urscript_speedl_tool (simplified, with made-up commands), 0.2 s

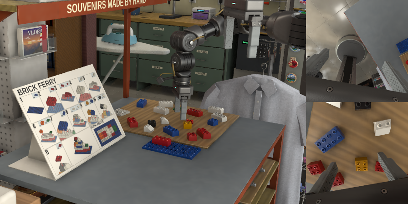R 125 566 1680, 0 100 -1, -19 1 98, 83. L 216 191 1078, 0 100 0, -31 0 95, 110. Base. Camera 639, 1 30 95, 100 -3 0

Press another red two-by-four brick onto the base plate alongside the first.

right: speedl(in_tool([-0.089, 0.119, 0.000, -0.03, -0.02, -0.68]), a=5)
right: rq_move(62)
left: speedl(in_tool([0.000, 0.000, 0.000, 0.00, 0.00, 0.00]), a=5)
left: rq_move(0)
set_base([0.000, 0.000, 0.00])
